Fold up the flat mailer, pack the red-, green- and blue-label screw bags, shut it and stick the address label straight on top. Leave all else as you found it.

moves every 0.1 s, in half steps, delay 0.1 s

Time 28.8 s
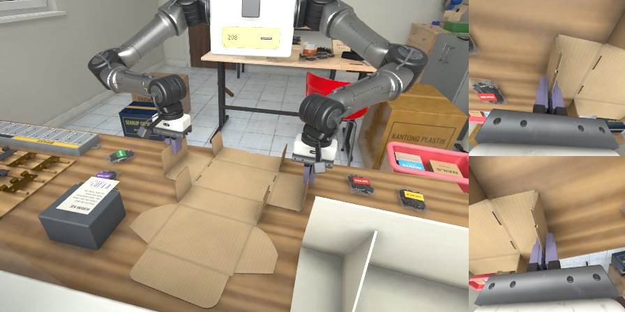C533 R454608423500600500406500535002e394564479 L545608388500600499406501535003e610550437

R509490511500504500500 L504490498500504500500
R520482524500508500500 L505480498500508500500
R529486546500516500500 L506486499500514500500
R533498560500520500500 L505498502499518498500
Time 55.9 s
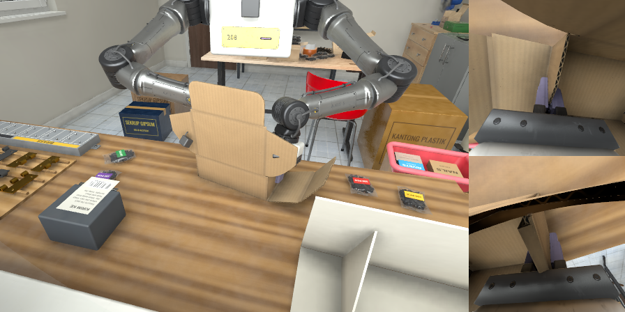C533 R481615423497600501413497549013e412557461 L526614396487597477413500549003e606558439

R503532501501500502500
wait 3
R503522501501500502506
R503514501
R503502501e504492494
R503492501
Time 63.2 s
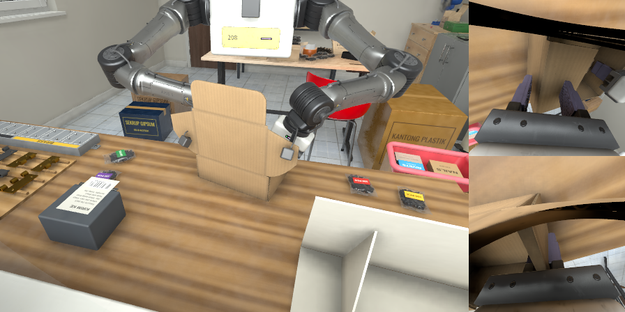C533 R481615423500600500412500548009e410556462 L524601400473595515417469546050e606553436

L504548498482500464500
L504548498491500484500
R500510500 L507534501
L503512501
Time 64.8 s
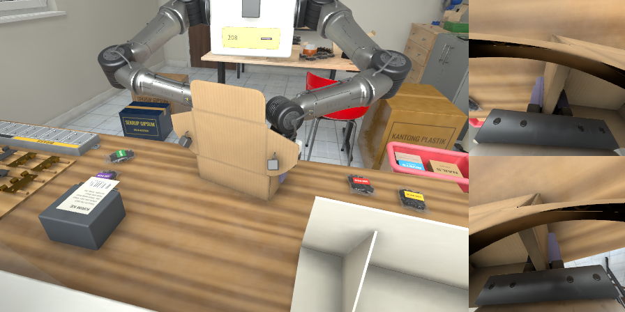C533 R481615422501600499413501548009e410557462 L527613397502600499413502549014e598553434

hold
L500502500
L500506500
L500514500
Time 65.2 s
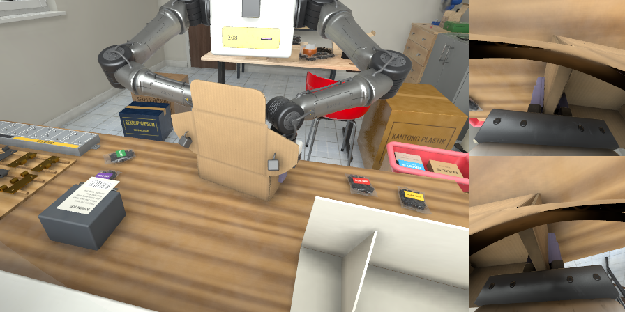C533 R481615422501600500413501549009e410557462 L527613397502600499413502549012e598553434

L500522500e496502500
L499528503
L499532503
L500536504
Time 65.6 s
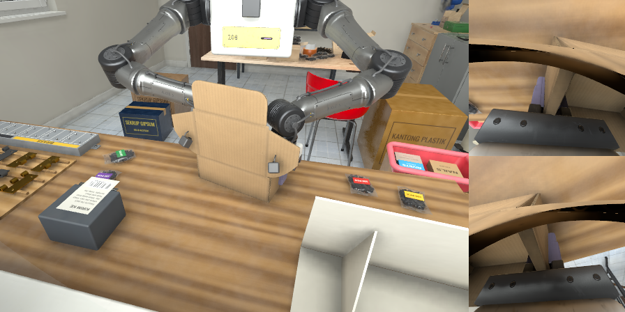C533 R481615422500600500413500549009e410556462 L527615397502600499413502549011e598553434

hold
hold
hold
R497500503500500500500
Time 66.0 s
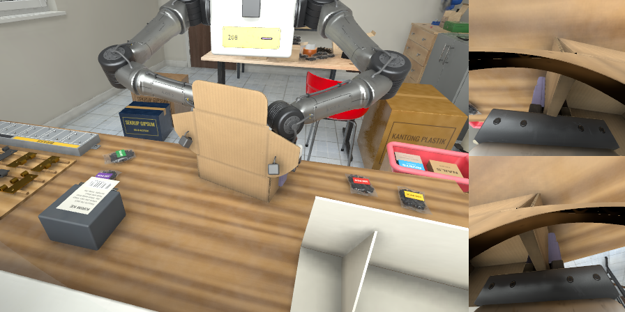C533 R481615422500600500413500549009e410556462 L527615396503600498413503548010e598554434

hold
hold
hold
R495504504500500500540 L498526505500500500540
R495508504500500500540 L498522505500500500540
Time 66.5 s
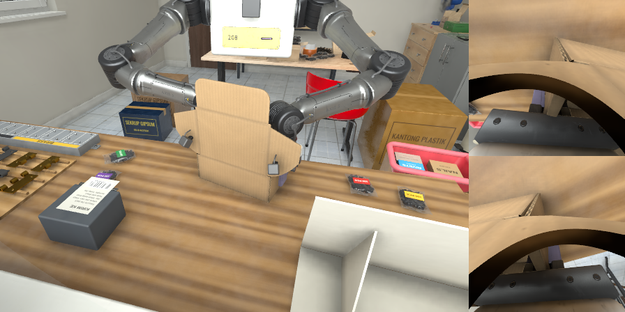C533 R481615422500600500413500549009e410557462 L527615396503600498413503548010e597554434

R497508503501500502540 L499518503501500502540
R496508502501500502540 L499512503502500504540
R498506501500500500540 L500506500502500504540
R500500500500500500540 L500496500502502504540
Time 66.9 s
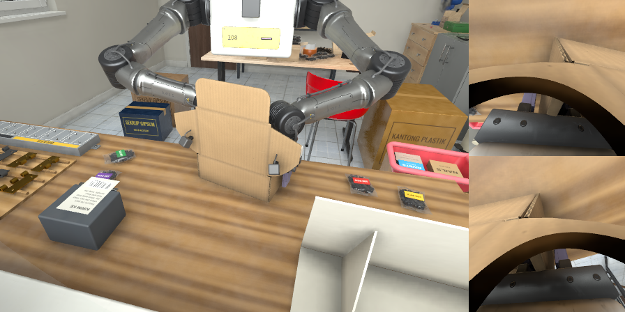C533 R481615422500600500413500549027e411557461 L527615396501600499413501549035e598554434

R500478500500500500540 L500460500501502502534
R502450499500500500533 L504422498
R499416498500502500500 L512402497500498500500
R493400503500504500500 L528406499500494500500
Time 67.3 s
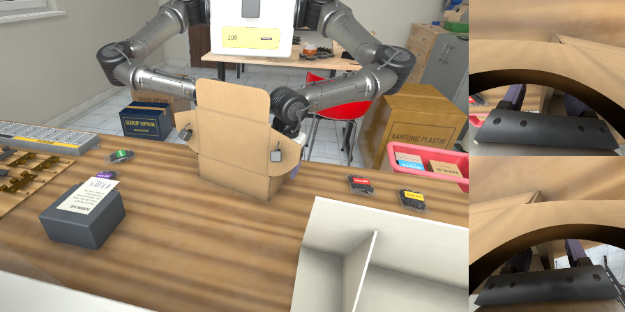C533 R481608422500600500413500549063e410554461 L528604396500600500413500549071e600550433

R469420523500508500500e459456512 L564442500500488500500e559464513
R443454543500514500500e438470532 L599482502502484499500e582478531
R417480550502522499500e422484555 L621508505503482501500e595490545
R402496546502524499500e414492572 L627514505501480502500
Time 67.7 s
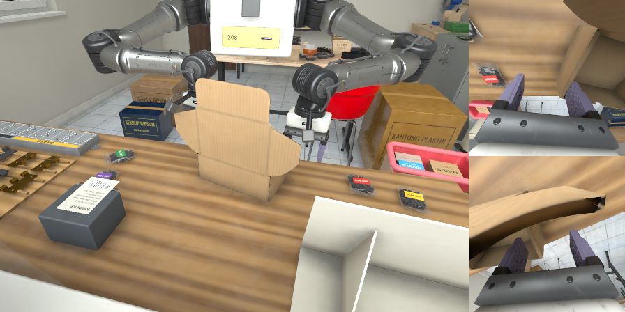C533 R473593428500600500417500556074e402546463 L544594396500600500409500541073e612543436

R389502526500526500500e418488576 L628514502500478500500
R383502508500526500500 L628516502502478499500
R379500499501526502500 L623518502502480499500
R378500497501526502500 L612524500500482500500
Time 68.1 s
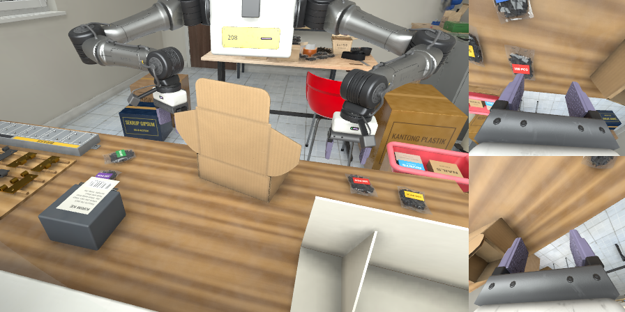C533 R449592433500600500429500571074e384543479 L572597397500600500403499526073e631541448

R379502495500526500500 L571542501
R379502495500526500500 L527552501499496498500
R382504496501524502500e465480559 L502538499
R395512496500522500500e474482549
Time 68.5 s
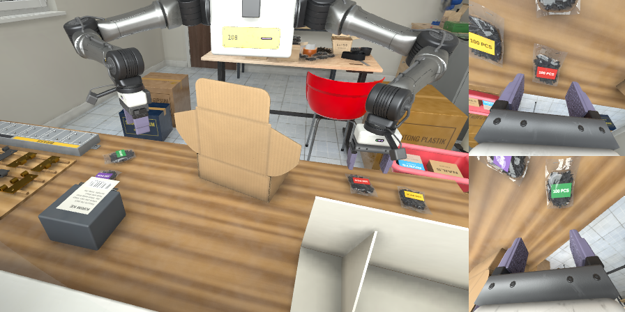C533 R423593432500600500444500583074e374540494 L584605397500600500402500519073e639542456

R429538497500516500500
R462562499500508500500
R487560499
R496546500
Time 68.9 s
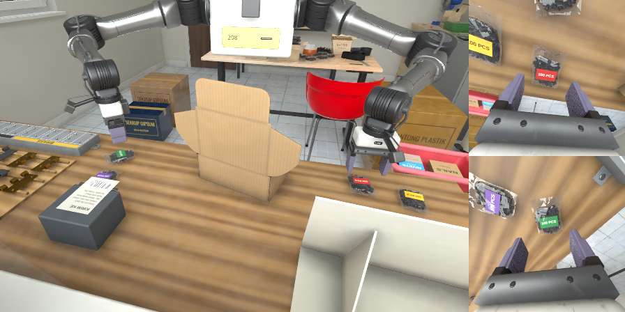C533 R409602431500600500453500588074e370540502 L584606397500600500402500519073e638543456

R499524498
L500500500
hold
hold
hold
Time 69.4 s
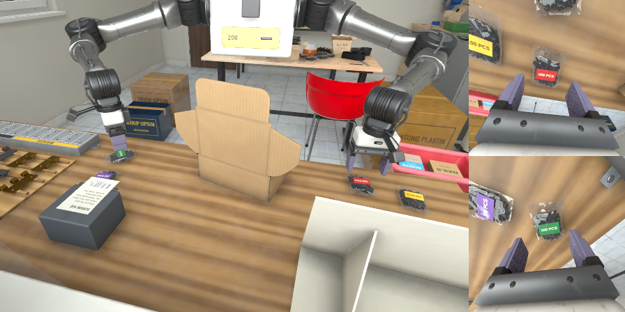C533 R409606431500600500453500588074e371542501 L584606397500600500402500519073e638543456

hold
hold
R501500497
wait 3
R498508501 L500510500
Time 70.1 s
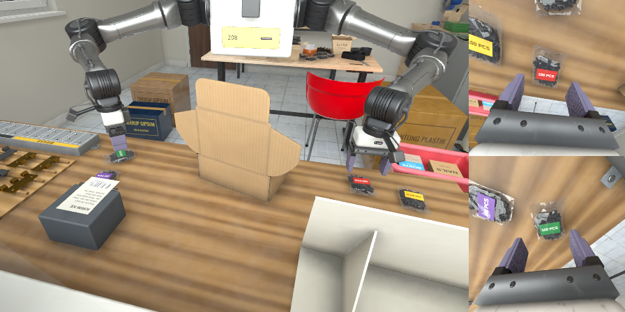C533 R409606431500600500453500588074e371542501 L584606397500600500402500519073e638543456

R498520501 L501520502
R498534501 L502534504500498500500
R498544501500502500500 L503544503
R496546502 L503546503500498500500e496510500
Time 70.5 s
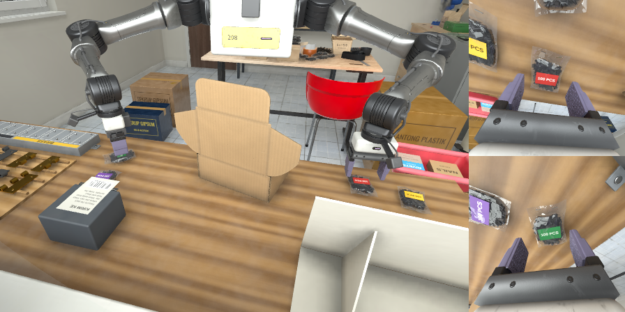C533 R409611431500600500453500588074e371544501 L585611397500600500402500518073e638545456

R496540502 L502540504
R497530499 L501530502
R500518500 L501520502
R500508500
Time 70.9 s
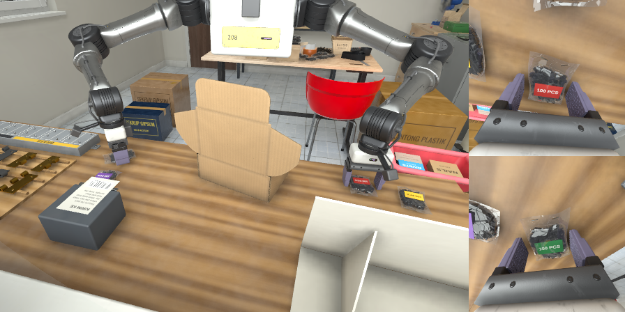C533 R408619431500600500453500588074e373547500 L585619398500600500402500518073e637547456

L502502499
hold
L500500500
R500500500501500502460 L500500500500498500460
R500500500501500502460 L500500500500498500460
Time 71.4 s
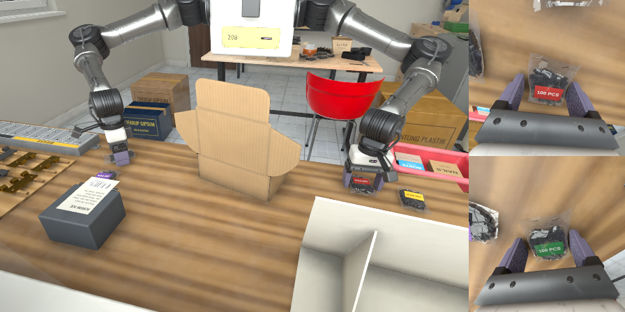C533 R408619431500600500453500588074e373548500 L585620398500600500402500518073e637548456

R500500500500500500460 L500500500500500500460
hold
hold
R500500500500500500460 L500500500500500500460
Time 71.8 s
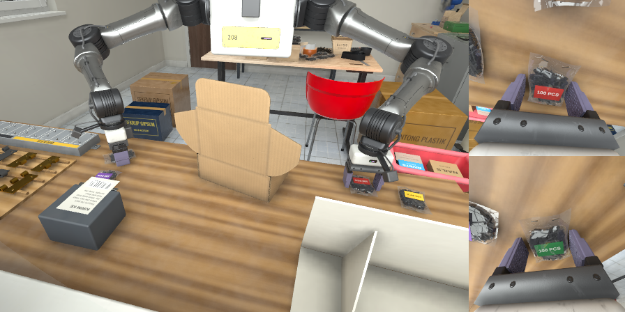C533 R408619431500600500453500588068e373548500 L585620398500600500401500517065e637548456

R500500500500500500460 L500500500500500500490
R500500500500500500490 L500500500500500500490
R500500500500500500490 L500500500500500500490
R500500500500500500490 L500500500500500500490
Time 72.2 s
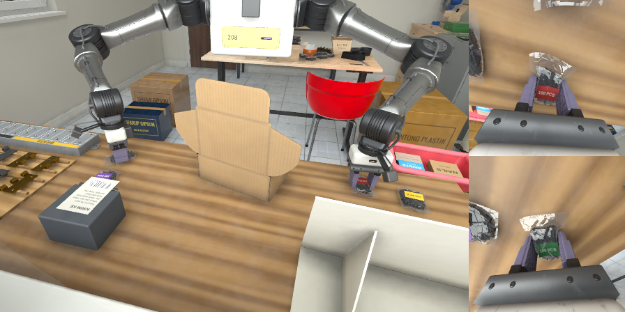C533 R408619431500600500453500588033e373547500 L585620398500600500401500517035e637548456

R500500500500500500490 L500500500500500500490
R500500500500500500490 L500500500500500500490
R500500500500500500490 L500500500500500500490
R500500500500500500491 L500500500500500500490
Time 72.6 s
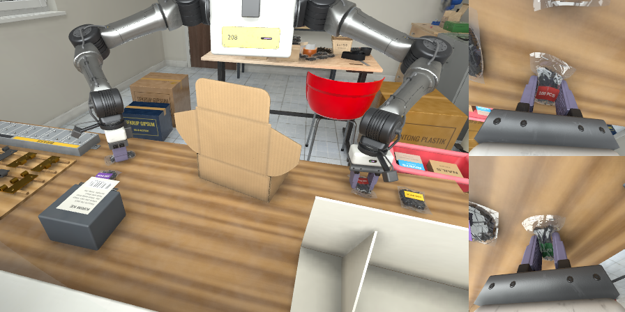C533 R408619431500600500453500588017e373547500 L585620398500600500401500517029e637548456

R500500500500500500491 L500500500500500500490
R500500500500500500490 L500500500500500500490
R501502502500500500493 L500500500500500500490
R501500502500500500495 L500500500500500500490
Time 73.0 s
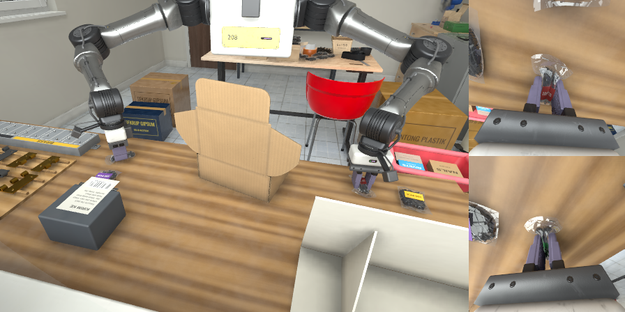C533 R408619431500600500453500588010e373547500 L585619398500600500401500517020e637548456

R500500500500500500494 L501500502500500500490
R500500500500500500495 L501500502500500500490
R500500500
L500502500500500500493
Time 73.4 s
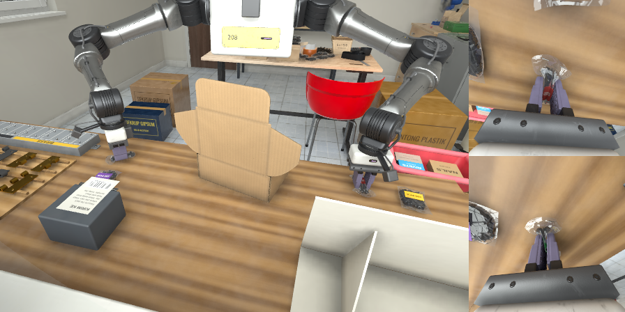C533 R408619431500600500453500588006e373548500 L585619398500600500401500517014e637548456

L500502500500500500493
L500500500500500500493
L500500500500500500495
hold
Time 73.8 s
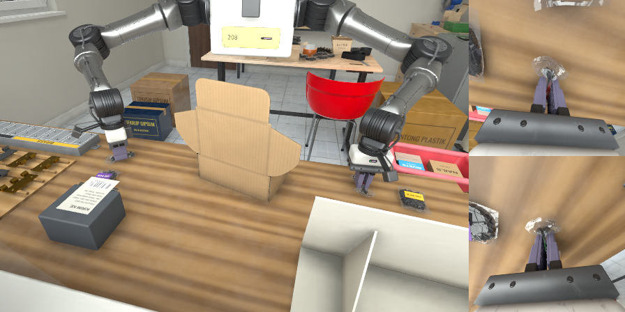C533 R408619431500600500453500588005e373548500 L585620398500600500401500517007e637548456

hold
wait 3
L500498500
L500484500
L500464500
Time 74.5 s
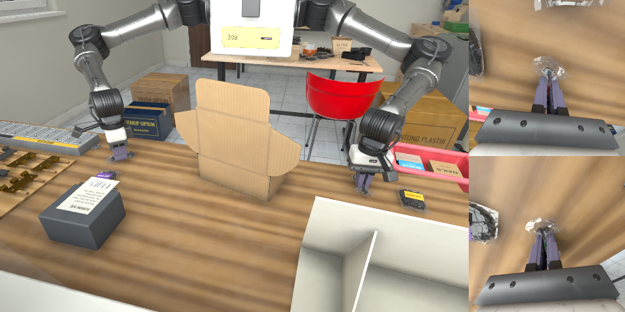C533 R408619431500600500453500588005e373548500 L585619398500600500401500517006e637548456

L499434498
L497408499
L491400500
L478408501501504502500
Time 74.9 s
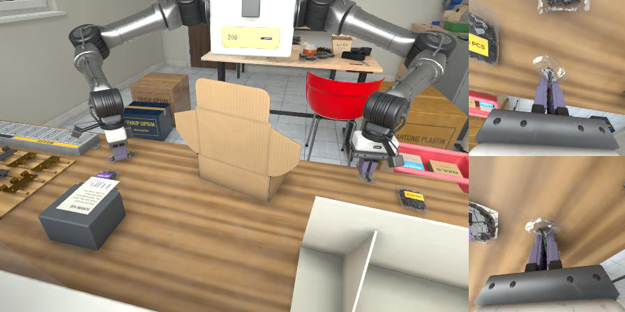C533 R408619431500600500453500588005e373548500 L585607398500600500401500517006e639543457

L451430502501508502500e485474476
L423454504500510500500
L396478507502514499500
L379494508502516499500
